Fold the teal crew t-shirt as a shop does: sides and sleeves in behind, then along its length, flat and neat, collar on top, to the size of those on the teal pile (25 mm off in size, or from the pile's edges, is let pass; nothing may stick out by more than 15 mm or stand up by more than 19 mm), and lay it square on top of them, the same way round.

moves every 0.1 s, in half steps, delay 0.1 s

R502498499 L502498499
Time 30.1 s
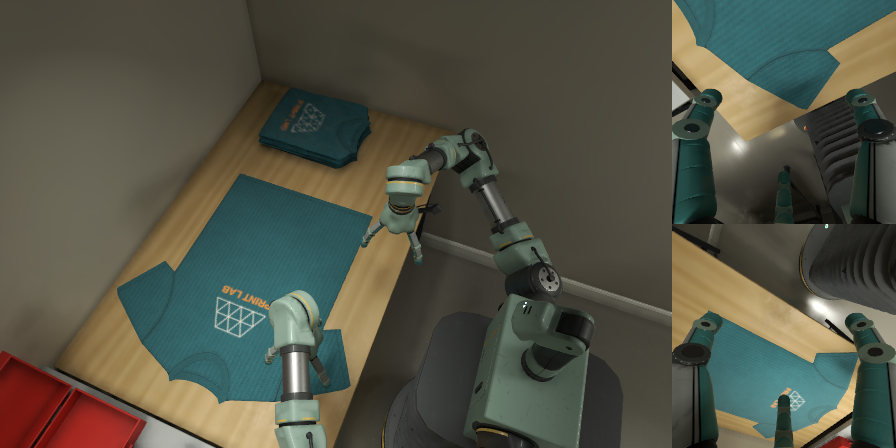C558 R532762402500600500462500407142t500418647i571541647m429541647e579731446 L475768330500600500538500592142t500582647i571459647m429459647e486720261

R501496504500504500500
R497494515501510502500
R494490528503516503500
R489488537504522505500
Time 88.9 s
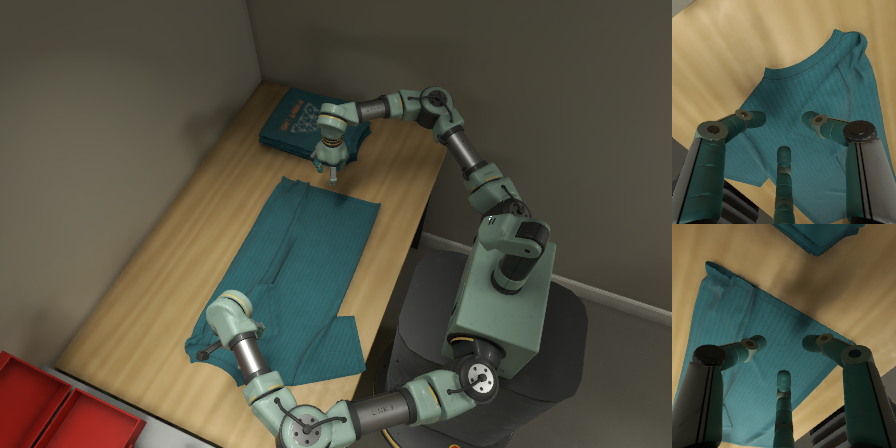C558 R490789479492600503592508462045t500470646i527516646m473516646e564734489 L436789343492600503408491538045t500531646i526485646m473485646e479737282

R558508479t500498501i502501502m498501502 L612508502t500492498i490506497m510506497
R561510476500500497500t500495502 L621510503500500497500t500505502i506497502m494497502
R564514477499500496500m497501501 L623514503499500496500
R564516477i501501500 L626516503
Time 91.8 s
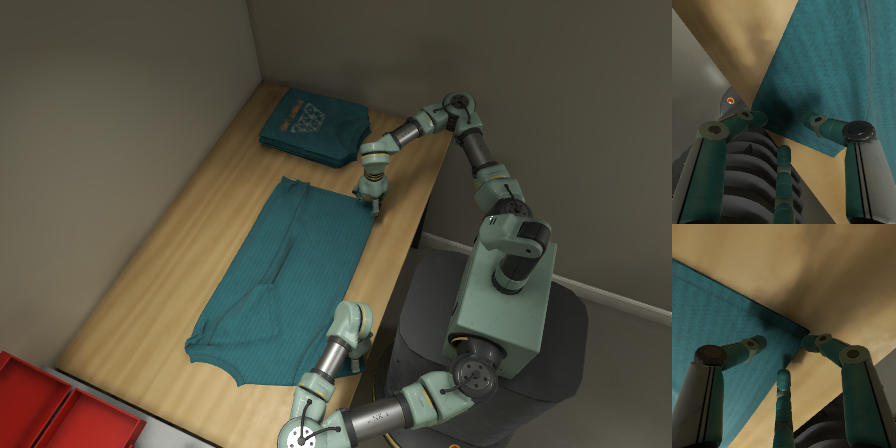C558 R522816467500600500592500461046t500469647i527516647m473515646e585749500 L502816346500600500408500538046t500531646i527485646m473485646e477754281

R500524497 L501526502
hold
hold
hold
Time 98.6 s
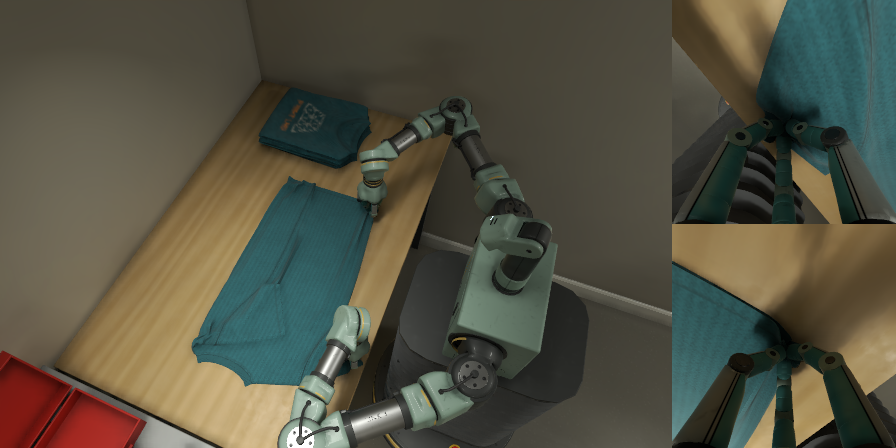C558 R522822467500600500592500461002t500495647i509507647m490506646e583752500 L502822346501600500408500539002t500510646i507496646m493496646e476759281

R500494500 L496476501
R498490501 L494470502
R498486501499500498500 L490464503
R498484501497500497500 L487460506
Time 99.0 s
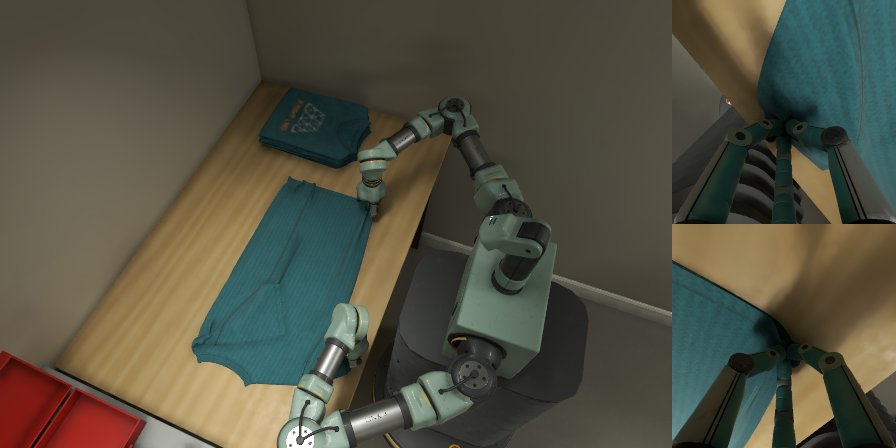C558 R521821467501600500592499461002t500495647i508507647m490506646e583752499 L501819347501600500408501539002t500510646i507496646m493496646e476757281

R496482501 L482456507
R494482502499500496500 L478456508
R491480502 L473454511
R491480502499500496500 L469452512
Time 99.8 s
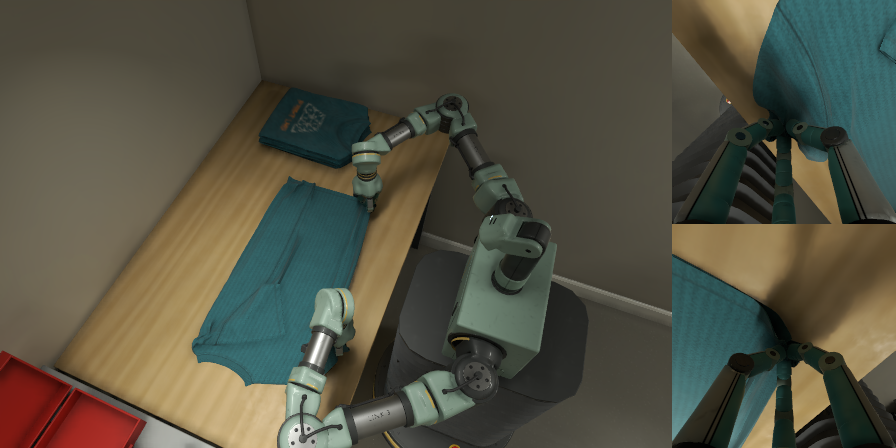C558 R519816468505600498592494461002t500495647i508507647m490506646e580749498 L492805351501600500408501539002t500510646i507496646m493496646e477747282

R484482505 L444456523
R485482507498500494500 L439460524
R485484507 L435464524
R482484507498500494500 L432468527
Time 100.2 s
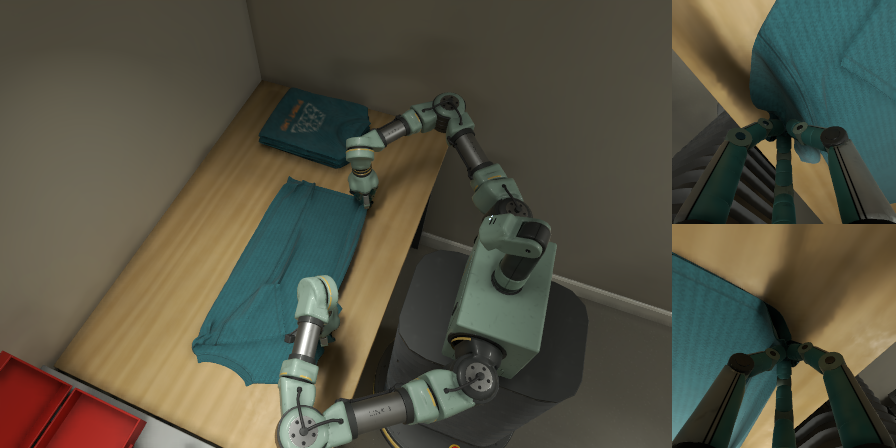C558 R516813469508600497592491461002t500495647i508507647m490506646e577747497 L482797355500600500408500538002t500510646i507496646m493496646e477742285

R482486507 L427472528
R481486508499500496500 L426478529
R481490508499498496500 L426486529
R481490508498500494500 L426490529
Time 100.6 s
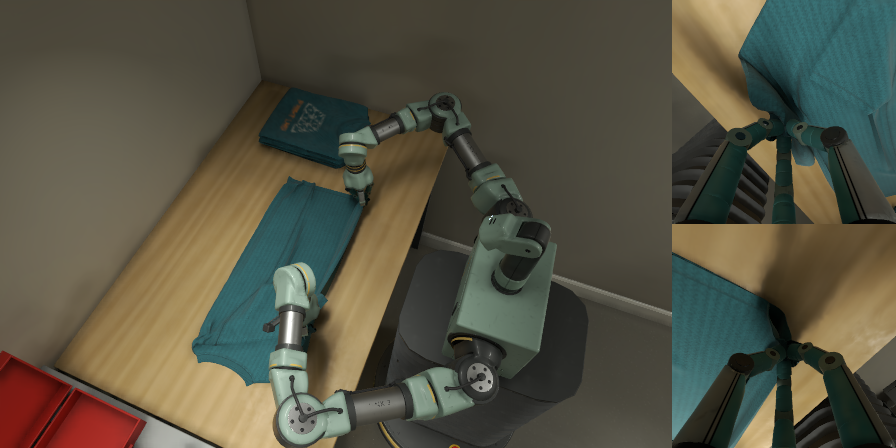C558 R513811471511599496591488461002t500495647i508507647m490506646e573745496 L470793360500600500408500538002t500510646i507496646m493496646e476739290

R481494508498500494500 L426496529
R482496507 L427502528
R482498507499500496500 L432510527
R484500505499500496500 L435516524
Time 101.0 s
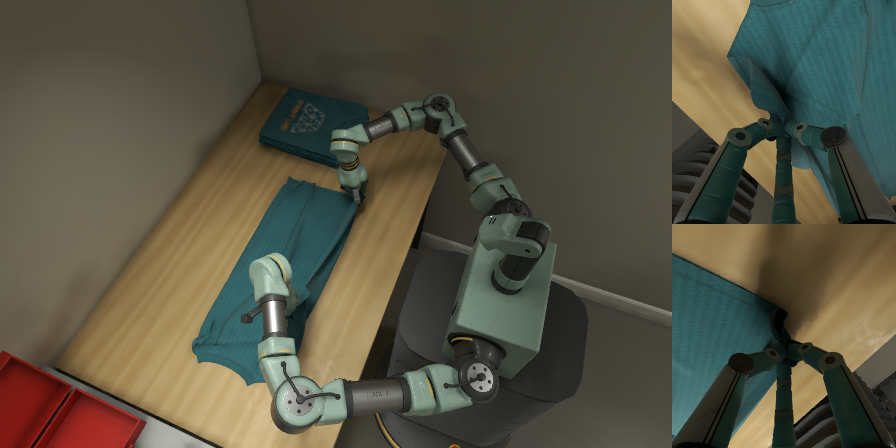C558 R510810472515599494591484462002t500495647i508507647m490506646e569744494 L457792365500600500408500538002t500510646i507496646m493496646e475737297

R484502505498500494500 L439520524
R487504506 L442524521
R487506506497500497500 L447528520
R488506504499500496500 L453530518
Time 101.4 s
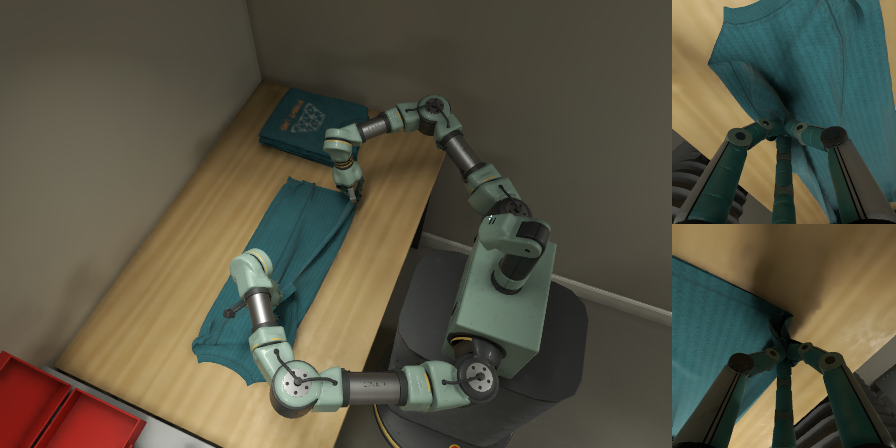C558 R507811473518598493590481462002t500495647i508507647m490506646e565744492 L446796369500600500408500538002t500510646i507496646m493496646e474739304

R490508503499500496500 L459532516
R491508502499498496500 L463534515
R494510502499500496500 L468536511
R494510502499500496500 L472536510
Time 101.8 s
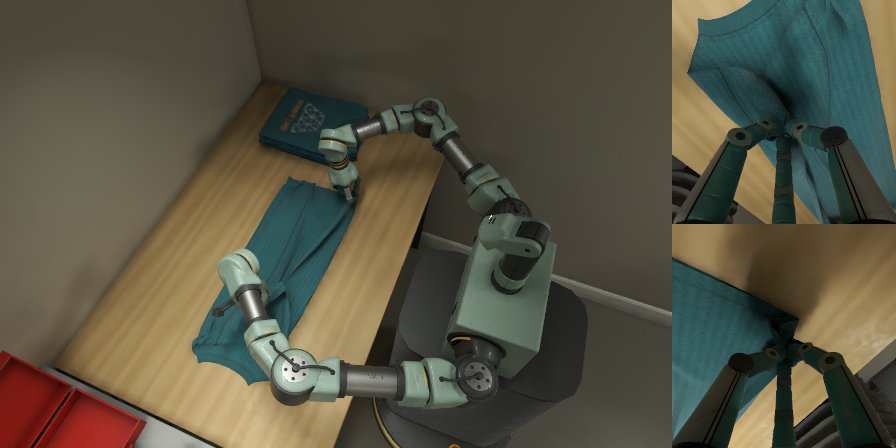C558 R504812474520598492590478462002t500495647i508507647m490506646e562745491 L438801373500600500408500538002t500510646i507496646m493496646e473743311

R496510501499500496500 L478536508
R496508501 L482532507
R497506500499500498500 L487530503
R498506501499500498500 L490528503
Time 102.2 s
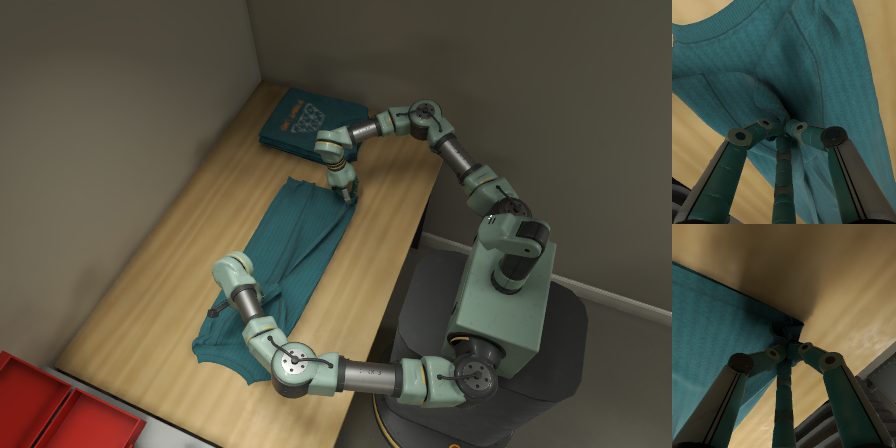C558 R503815475523597491590476463002t500495647i508507647m490506646e560746490 L433808375500600500408500538002t500510646i507496646m493496646e472747315

R500506500 L493526501
R500506500500500497500 L496522501
L497512500
R500500497499500498500
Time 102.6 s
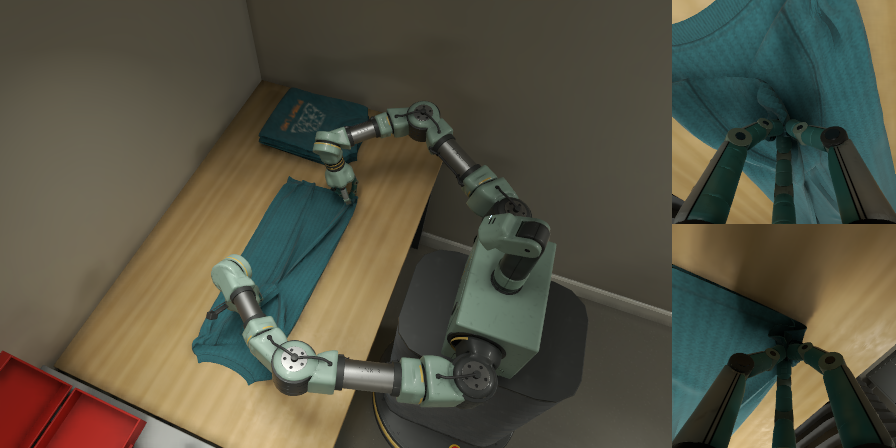C558 R503816475524597491589475463002t500495647i508507647m490506646e559747489 L431813375500600500408500538002t500510646i507496646m493496646e472750317

hold
hold
L503498497
hold
hold
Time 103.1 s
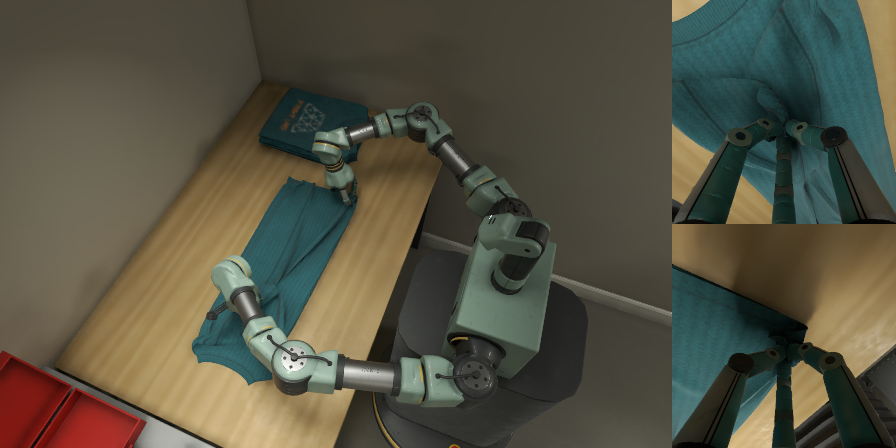C558 R503816475524596490589474463002t500495647i508507647m490506646e558747489 L431814375500600500408500538002t500510646i507496646m493496646e472750317

L502498496
hold
L502498496
L502498496
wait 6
R503500497 L504500499
R502502496 L507504499
R502504496 L510510500
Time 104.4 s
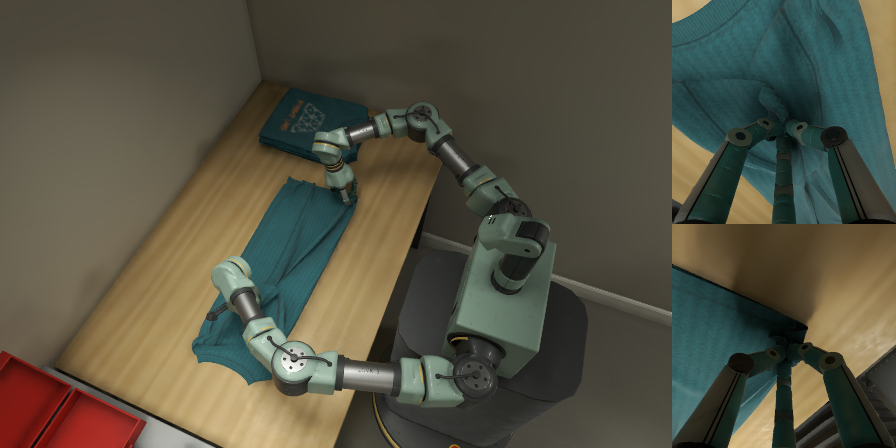C558 R503817475524597490589474463002t500495647i508507647m490506646e558747489 L431814375500600500408500538002t500510646i508496646m493496646e472751317

R501504494 L510514500
R502506493 L512514498
R502506493 L512514498
R503506495 L510512500
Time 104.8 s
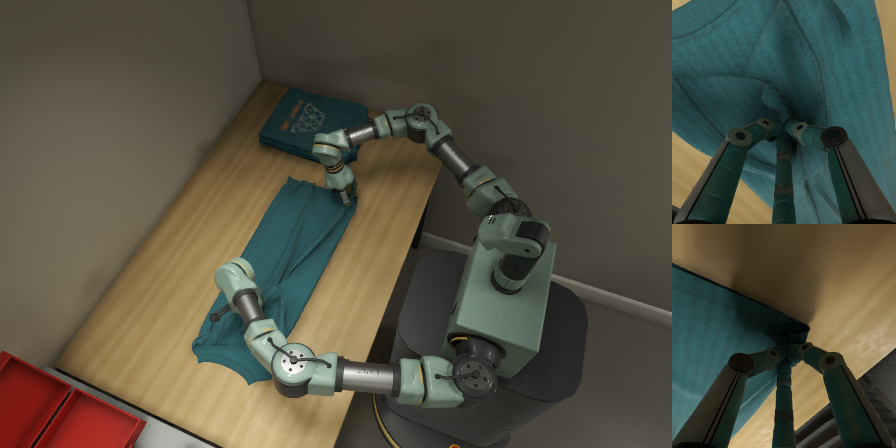C558 R503818474524597490589474463002t500495647i508507647m490506646e558748489 L432817375500600500408500538002t500510646i508496646m493496646e472752316

R502504496 L508510501
L507506499
hold
hold
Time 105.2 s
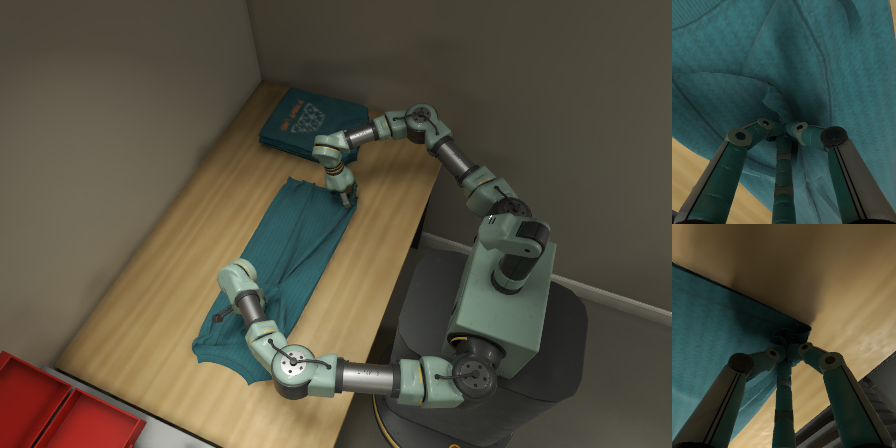C558 R503819474524597490589474463002t500495647i508507647m490506646e558749489 L434819376500600500408500538002t500510646i508496646m493496646e472753316

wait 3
L502498499
Rt500528479i467479469m533481470 Lt500472481i466519469m533519469
Rt500517487i477485480m523487481 Lt500483488i477513480m522513481
Rt500492497i500498495m501499495 L502496499t500505497i501499495m499499495
R500496500t500477500i518509500m484509500 L500496500t500521500i519489500m481489500
R499494498t500474501i521512501m480512501 L500494500t500524502i522486502m478487502
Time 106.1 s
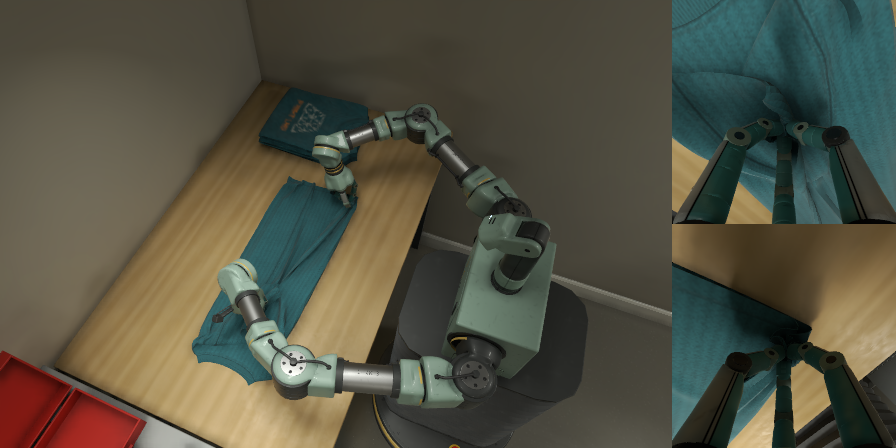C558 R503819474524597490589474463004t500493645i509506645m490505645e558749489 L434819376500600500408500538003t500511645i508496645m492496645e472753316

R497494500t500479502i520512503m481512503 L500494500t500519502i521487503m479488503
R499492498t500491500i509505501m491506501 L499494498t500506501i509494501m491495501
R500494500t500498500i502501500m498502500 L499494498i502499500
R500494500m501500500 Lt500499500i498501500m501501500
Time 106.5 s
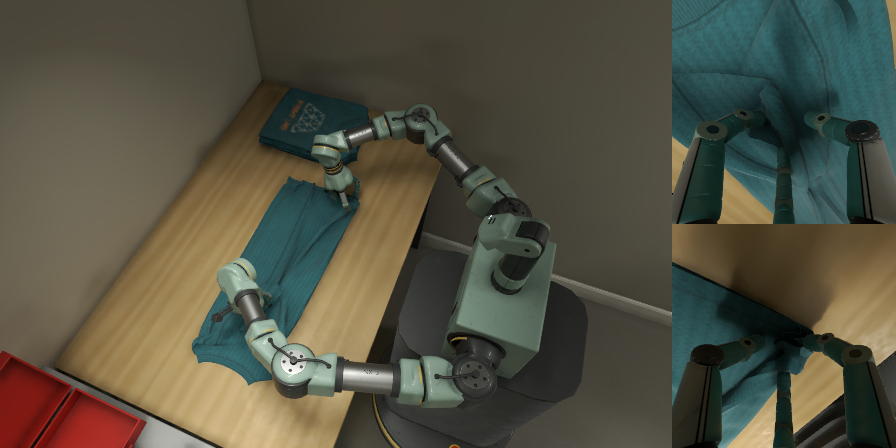C558 R502819474524596490589474463052t500466646i530517647m471517646e557749489 L433818376500600500408500538052t500535647i530483647m471483646e472753317

Lt500496498i493504498m506504498
L502496499t500492498i489506497m511506497
Lt500501500i501499500m499499500
Lt500503501
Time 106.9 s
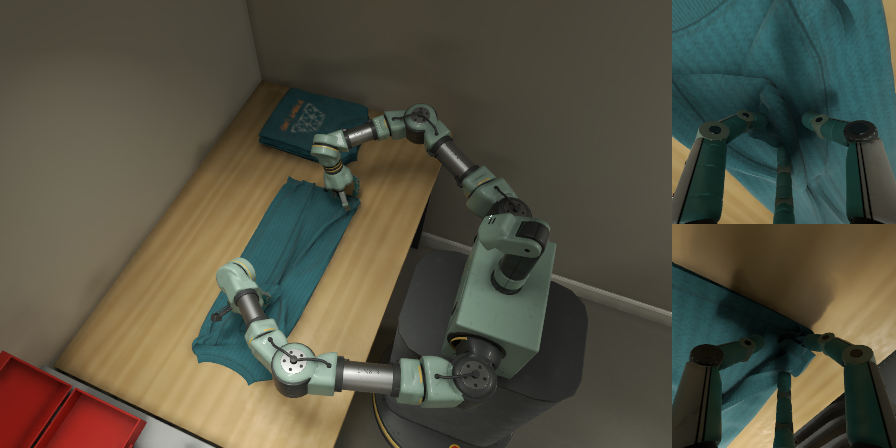C558 R502818474524596490589474463051t500466646i529517646m471517646e557748488 L433818376500600500408500538041t500530645i524486645m476486645e472753317

hold
hold
Lm499499501
hold
R500494497501500502500 L502496499
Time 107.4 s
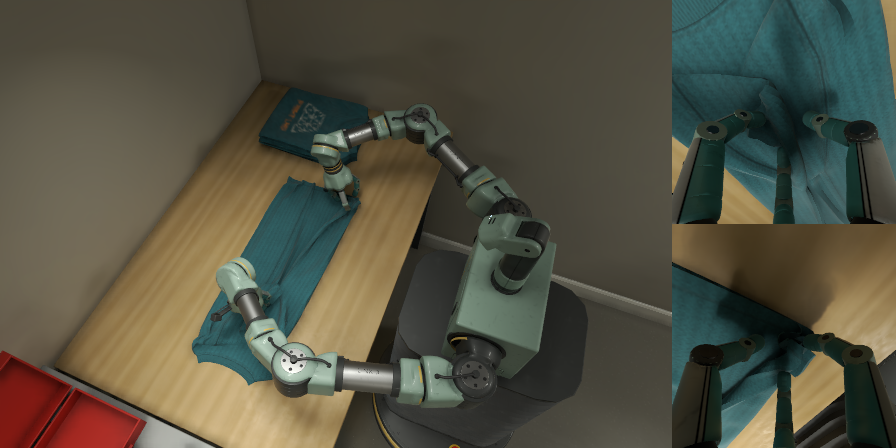C558 R502818474524597490589474463051t500466646i529517646m471517646e557748488 L433818376500600500408500538050t500533646i528483646m471483646e472753317

R497486500503500503500 L499486498
R493474501503500507500 L496474501
R490460503503500510500 L491460502
R487450506506500513500 L490452503500502500500
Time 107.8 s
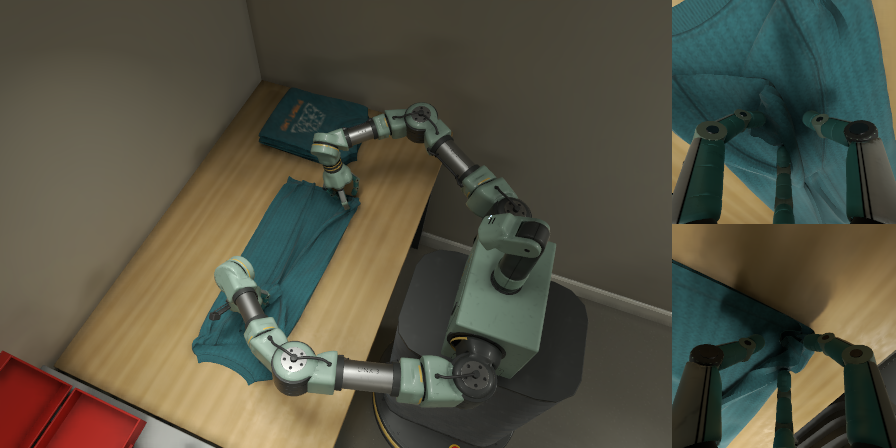C558 R501816475522597491590476463051t500466646i529517646m471517646e557748488 L432815376500600500407500538050t500533646i528483646m471483647e472752317

R487442506507500515500 L487442503
R487436506508500516500 L488438502
R489432506507500518500 L489432499
R491430505507500518500 L492432496
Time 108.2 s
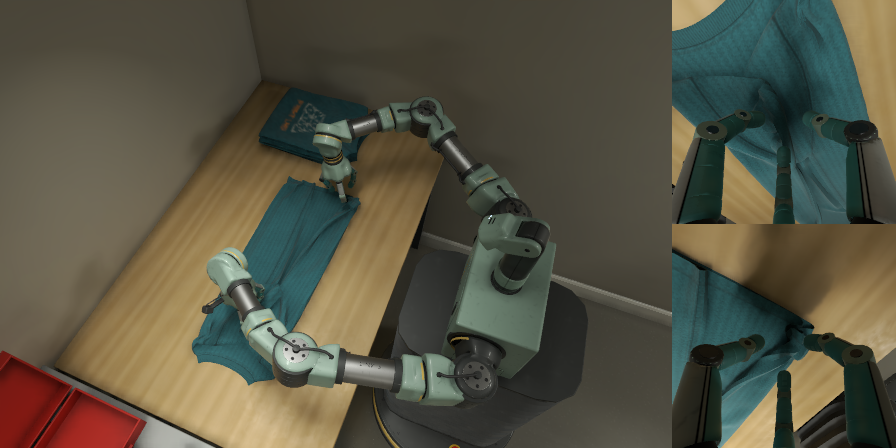C558 R498807476513599495591486462051t500466646i529517646m471517646e560743489 L429806377500600500408500539050t500533646i528483646m471483647e473747320

R494432505505500516500 L495434497
R497436503507500515500 L497438497
R500444503506500513500 L498448494
R501454502506500511500 L501456494
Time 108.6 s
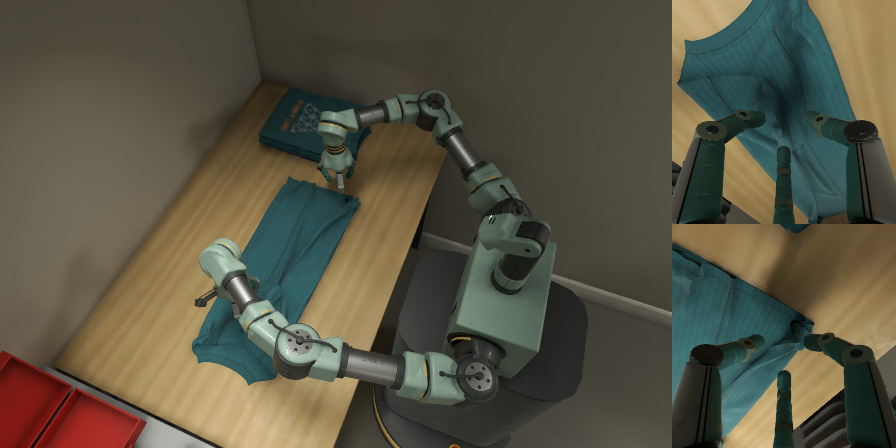C558 R496796477503600499592496462051t500466646i529517646m471517646e564737490 L428795377500600500408500539050t500533646i528483646m471483647e474740323

R500470500 L502472496
hold
hold
hold
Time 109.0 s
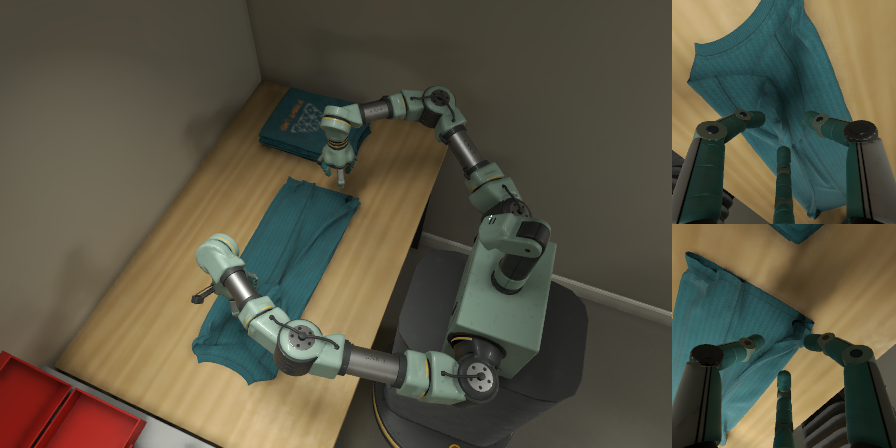C558 R496791478500600501592500462051t500466646i529517646m471517646e566735490 L428791377500600500408500539050t500533646i528483646m471483647e475737324

hold
R503496497
hold
hold
R502496496
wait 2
R498498478503500500500t500493500i506503500m493503500 L512504493501500502500t500508501i507496501m494497500
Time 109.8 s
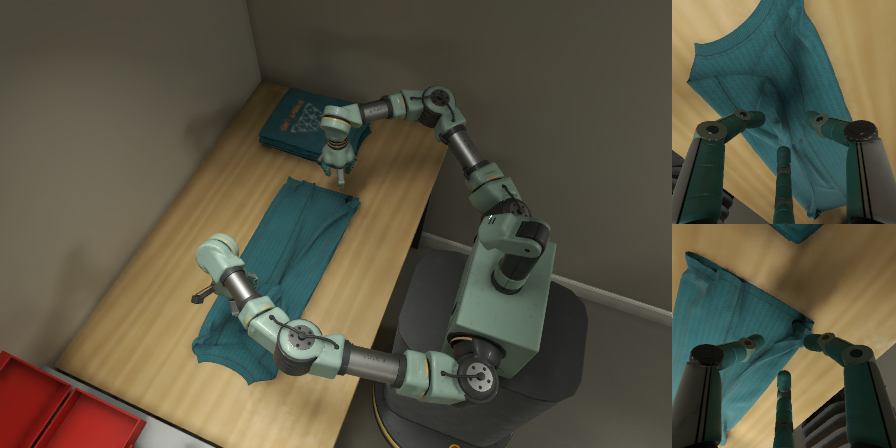C558 R496791478500600501592500462051t500466646i529517646m471517646e566735490 L428791377500600500408500539050t500533646i528483646m471483647e475737324

R490500459507500502500 L524508488502500506500
R484504439510500502500 L536514484503500510500t500506500i506497500
R478506428513500503500 L542516482506500513500
R476510419514500501500 L546522483508500516500
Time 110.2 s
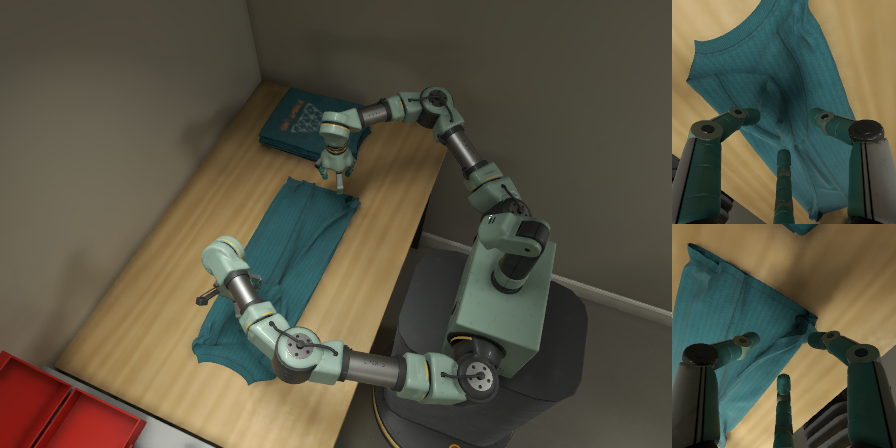C558 R495791473499600503592502462063t500460646i534520646m465519646e564734489 L431793376497600501408497539063t500540647i534480647m466480647e474737318

R473514416517500502500 L549526484509500518500
R473520416520500502500 L549532484509500518500
R474526418520500502500 L549534484508500519500
R478532425520500502500 L544538485509500521500
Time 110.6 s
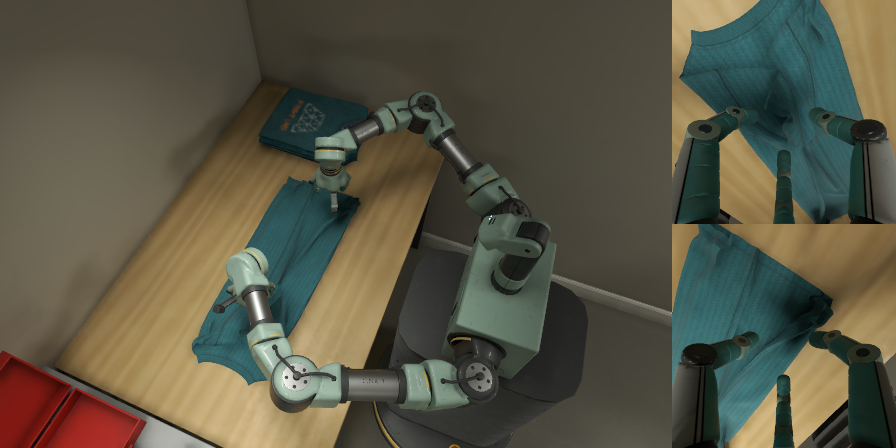C558 R490794460498599513592507462065t500460646i535520646m465520646e554733483 L438797373487599505409486538065t500541647i535480647m465480647e474740305

R480536431520500502500 L543540486509500521500
R485542440521500504500 L537540488509500521500
R487546449521500504500 L532542489509500521500
R490548459518500503500 L525542493509500521500
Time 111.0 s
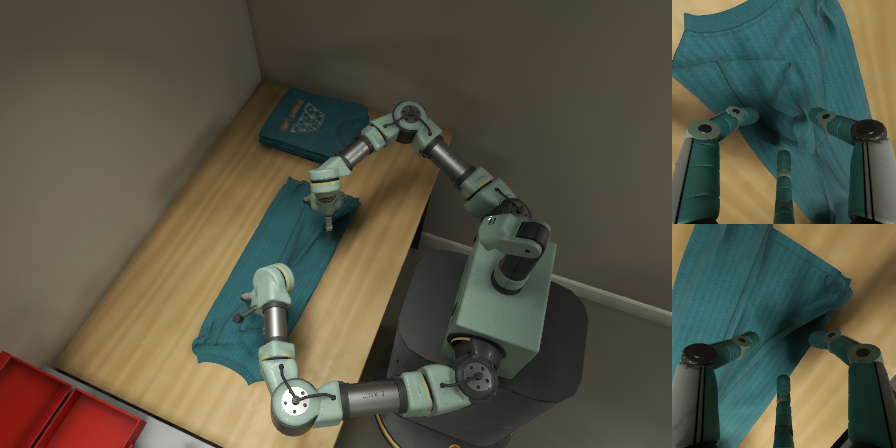C558 R486800448497597525592512463065t500460646i535520646m465520646e544734475 L445804371474596510411473537065t500541647i535480647m465480647e474746296

R492548468518500503500 L521544494509500518500
R494548477515500503500 L517542496508500516500
R497546484515500503500 L513538497507500515500
R500540490513500503500 L509532498506500513500
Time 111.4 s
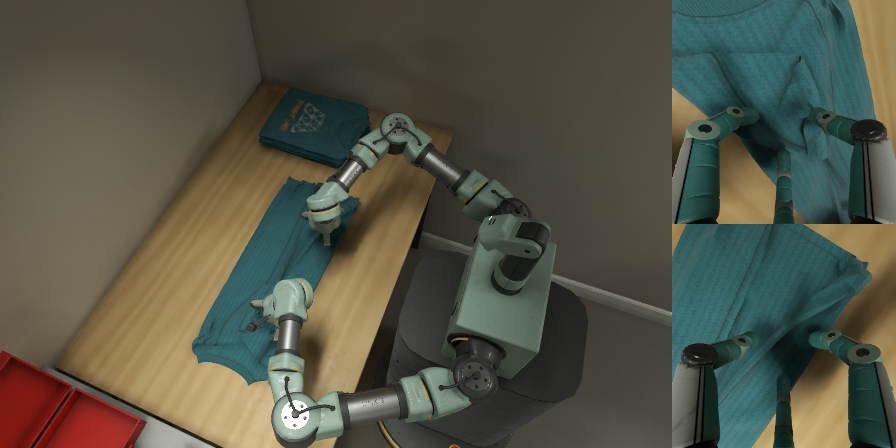C558 R484809442495593535592518465065t500460646i535520646m465520646e536738468 L448812370464592515415461535065t500541647i535480647m465480647e474751291

R501534494511500501500 L504526499504500512500
R503522497 L504516499
hold
R503500500 L503500500
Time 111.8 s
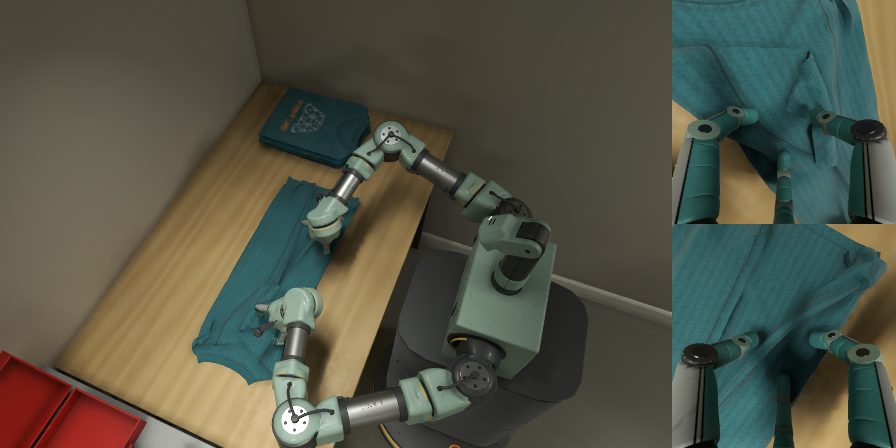C558 R483815441495591542592521466065t500460646i535520646m465520646e533741465 L448817370457589518418454534065t500541647i535480647m465480647e474756290

hold
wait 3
R501498504 L503496503
hold
hold
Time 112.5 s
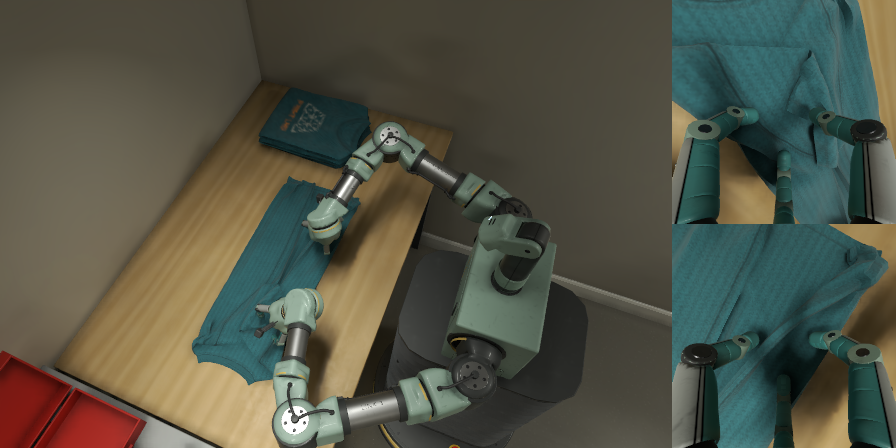C558 R483816441495591542592521466065t500460646i535520646m465520646e533741465 L448818370457589518418454534065t500541647i535480647m465480647e474756290

R503500500
hold
hold
R501498507 L497498503501500502500
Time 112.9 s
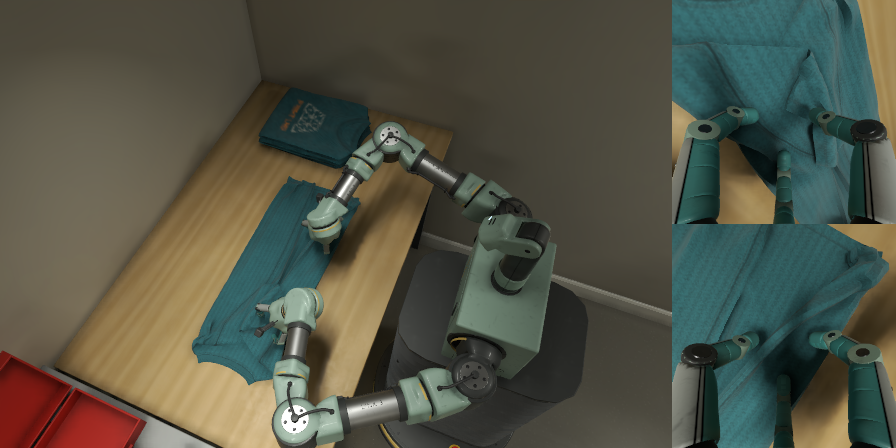C558 R483816441495591542592521466065t500460646i535520646m465520646e533741465 L448817370457589518418454534065t500541647i535480647m465480647e474756290

R499498514 L493498503
R496498521 L488498507
R495498525 L486498509
R493498526 L485498510
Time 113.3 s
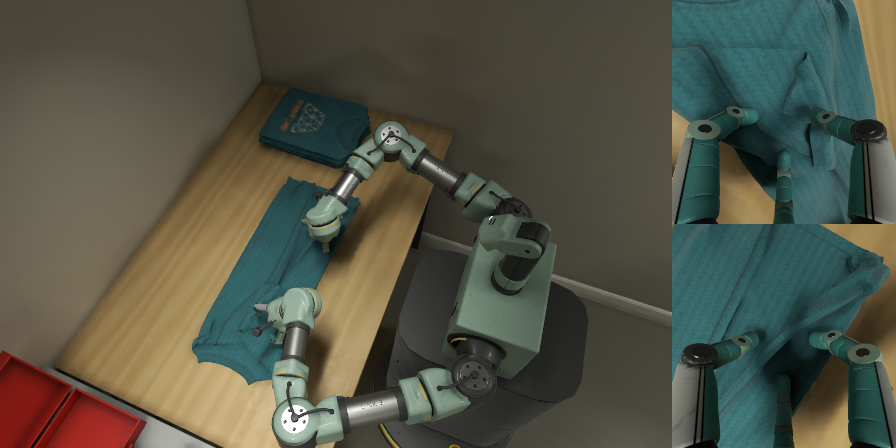C558 R483816443495591542592521466065t500460646i535520646m465520646e533741466 L447817371457588518418453534065t500541647i535480647m465480647e474756290

R493498529501500502500 L484498508
R492498532 L481498508
R495498535 L479498509
R496498537 L478496510
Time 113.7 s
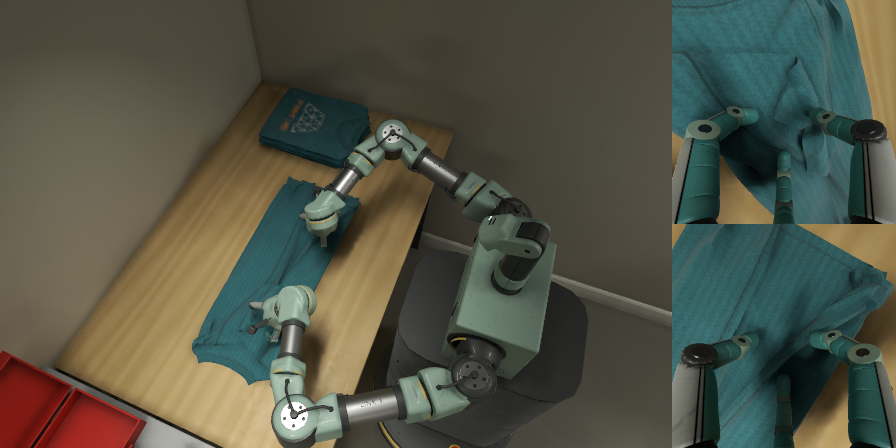C558 R481816448494591542592521466065t500460646i535520646m465520646e535741468 L443818372457588518418453534065t500541647i535480647m465480647e474756292

R501498536 L476496512
R505498537 L473496511
R509496539 L473498511
R513496538 L472498513
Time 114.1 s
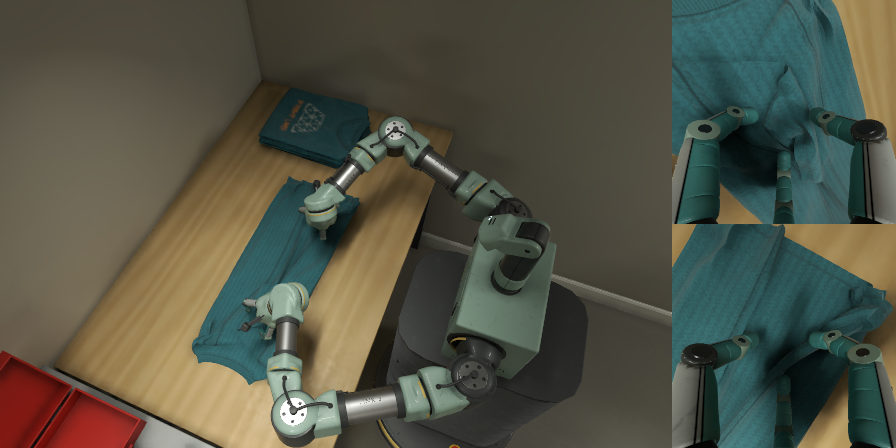C558 R481816455494591542592521466065t500460646i535520646m465520646e537742471 L439818374457588518418453534065t500541647i535480647m465480647e473757294

R519498539 L472498513
R523498538 L472496513
R526498538 L470496511m499500500
R527496537 L469496512
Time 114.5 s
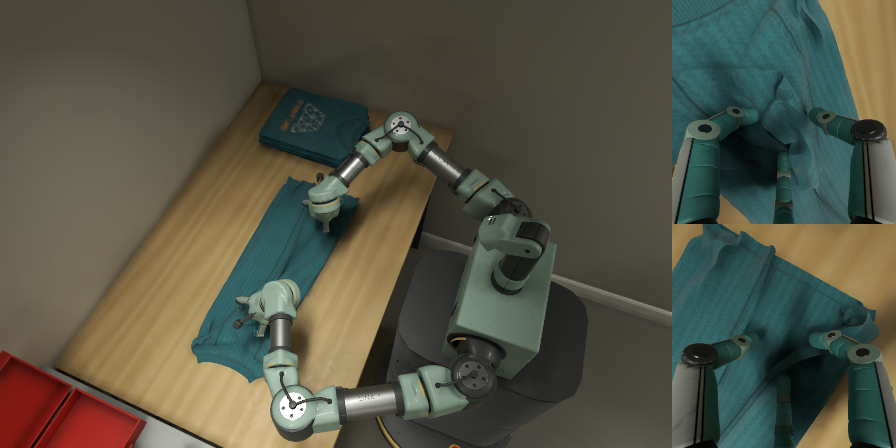C558 R484816461494591542592522466065t500460646i535520646m465520646e541742475 L434818376457588518418453534065t500541647i535480647m465480647e473757296

R529498539 L469496512
R529498539 L470496514
R528498541 L470498514
R528496541 L469498512
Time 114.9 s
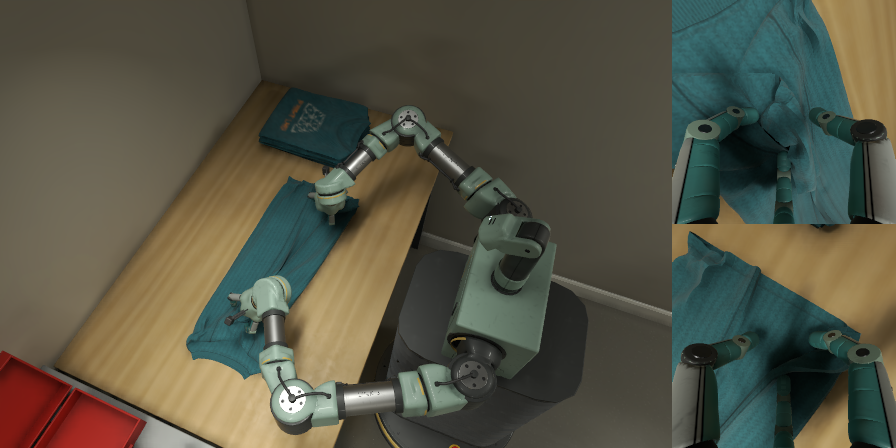C558 R488816468494591542592522466065t500460646i535520646m465520646e547741480 L428817379457588518418453534065t500541647i535480647m465479647e472758300

R527496540 L469498512m500500499
R527498540 L469496512
R526498538 L472498513
R521498535 L470498511m500501500
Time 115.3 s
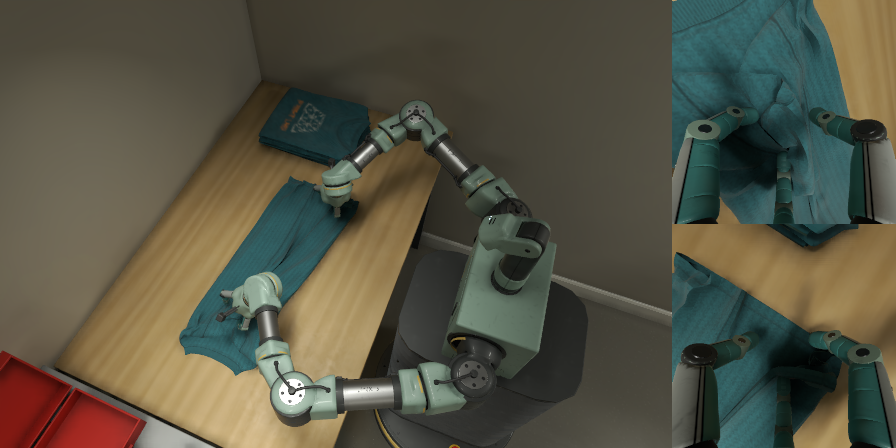C558 R492816475494591542592522466065t500460646i535520646m464520646e553741484 L422817381457588518418453534066t500541647i535480647m465479646e472758304

R516496533 L473498511
R508496532 L473496511
R501496533 L474496509
R494498531 L475496510m501501501
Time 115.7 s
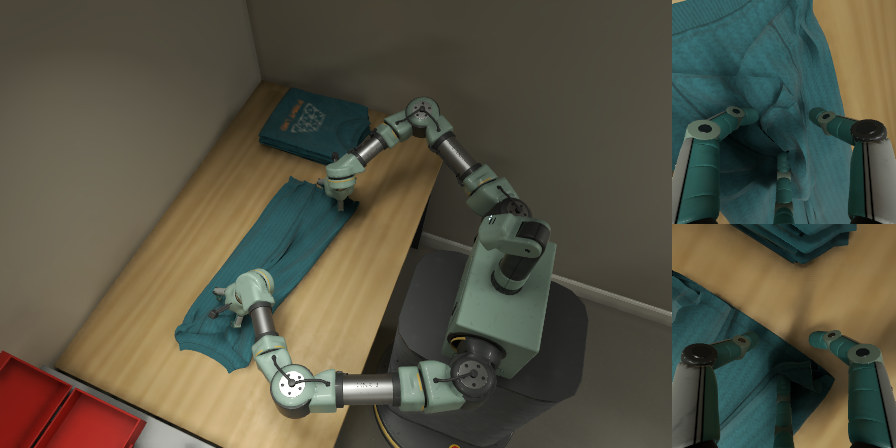C558 R495816481494591542592522466065t500460646i535520646m464520646e558741487 L417817383457588518418453534066t500541647i535480647m464479646e472759307

R490498532 L476498509
R486498530m501501500 L476498509
R483496529 L479498509
R480496524 L482496507m501501500
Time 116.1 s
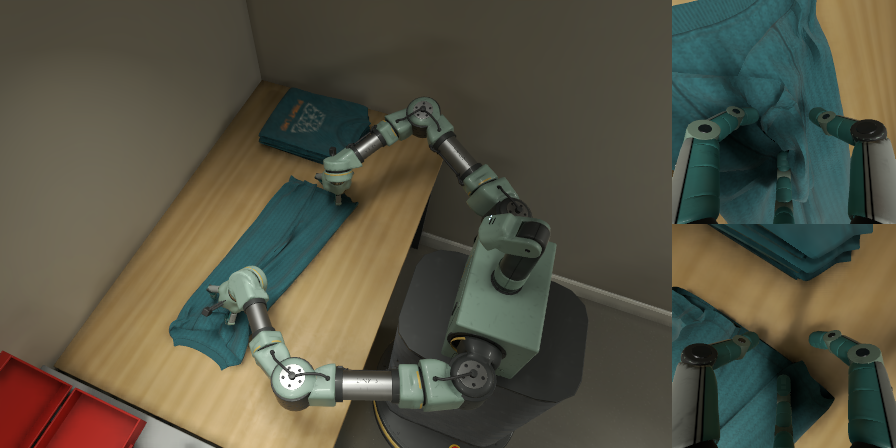C558 R492816487495591542592521466065t500460646i535520646m464520646e558742488 L413817385457588518418453534065t500541647i535480647m465479647e472759311

R479496522 L484498505
R481498518 L485498504
R484498515 L487498503
R489498509
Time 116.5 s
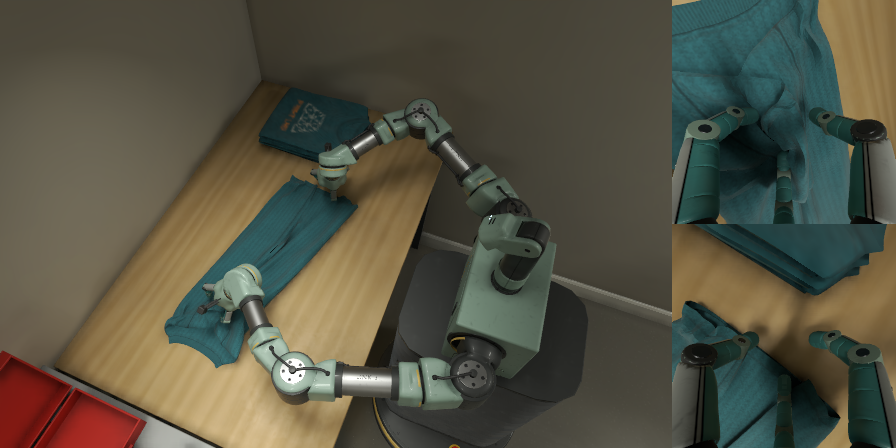C558 R489816491495591542592521466065t500460646i535520646m465521646e557743487 L410818386457588518418453534065t500541647i535480647m465480647e472760315

R495496504
Lm500501499
R502496499
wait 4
R502496496
Lm500501501
hold
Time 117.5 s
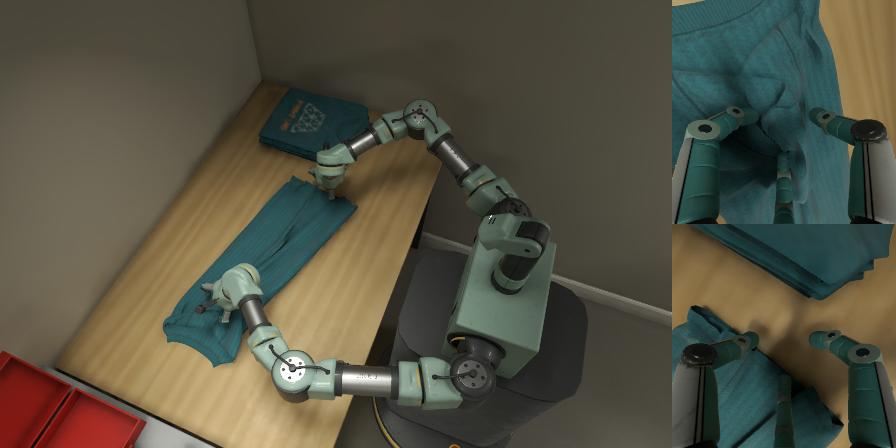C558 R488816492494590542592522466065t500460646i535520646m465521646e556743487 L409817387457588518418453534065t500541647i535480647m465480646e472760315

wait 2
R502498499 L500498497
Lm499500500
R502494499497500500500t500491500i507505500m493504500
R500486497496502501500t500483500i515509500m485508500
R498476494493504501500t500476500i521512500m479512500
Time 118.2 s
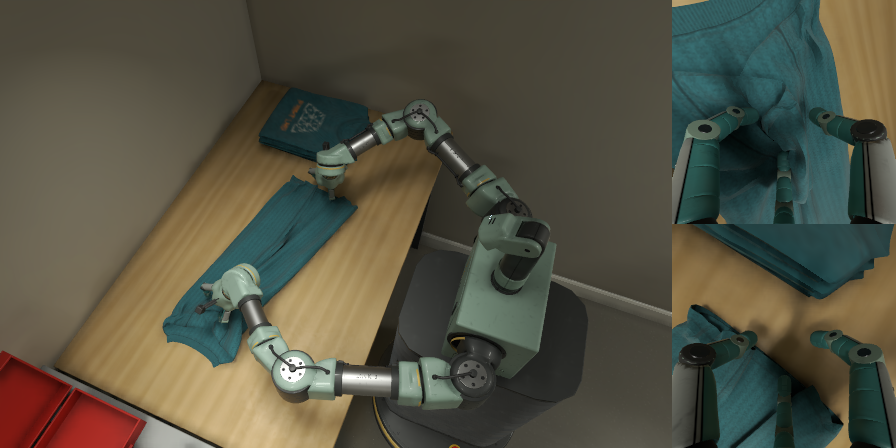C558 R488816492495591541592521466073t500455647i538522647m462523647e556743487 L409818386457588518418453534065t500541647i535480647m464480647e472760315

R496470488490506500500t500482500i517510500m483509500
R492466481487506500500 Lm500500499
R486466473486506499500
R480466462484508500500
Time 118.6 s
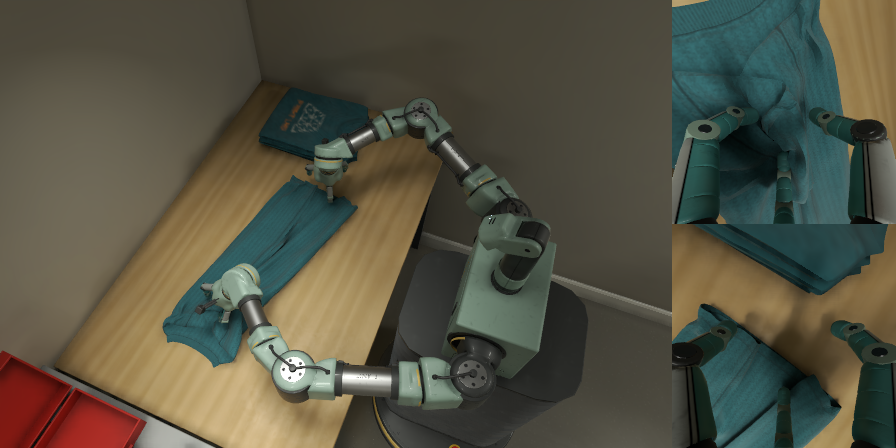C558 R487812490496593536590519462116t500434647i557533647m443533647e556741487 L409818386457588518418453534065t500541647i535480646m465480646e472760315

R474468452484508500500
R469474443482508500500 Lm501501500
R466480435482508500500
R462488431482510500500
